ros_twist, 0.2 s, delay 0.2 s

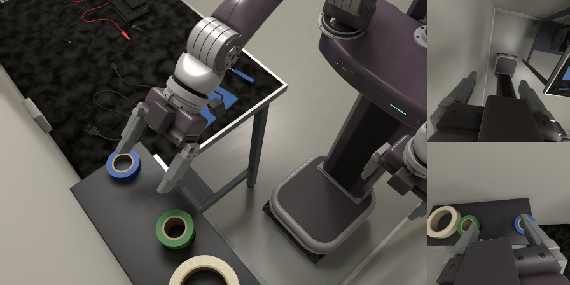R 724 -99 86, 76 8 -64, 12 -99 0, 94. L 395 189 -11, 0 0 -100, 0 -100 0, 94. Camera 790 185 606, -30 -41 -86, -77 64 -3

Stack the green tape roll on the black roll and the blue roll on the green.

right_twist: {linear: {x: -0.018, y: -0.108, z: -0.033}, angular: {x: 0.00, y: 0.01, z: -0.07}}
right_gripper: {position: 0.094}
left_twist: {linear: {x: 0.000, y: 0.000, z: 0.000}, angular: {x: 0.00, y: 0.00, z: 0.00}}
left_gripper: {position: 0.094}
